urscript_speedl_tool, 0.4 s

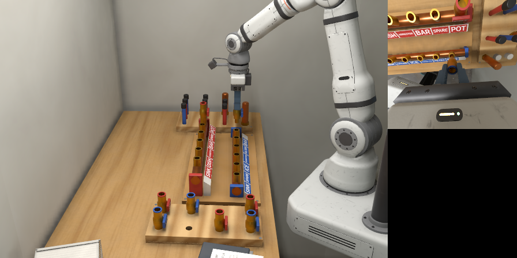R 138 580 1392, 0 100 0, 8 0 100, 23. Base. Camera 749, -1 43 90, 100 2 0

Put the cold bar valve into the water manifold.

speedl(in_tool([0.001, -0.004, 0.028, 0.00, 0.00, 0.00]), a=5)
rq_move(220)
set_base([0.000, 0.000, 0.000])
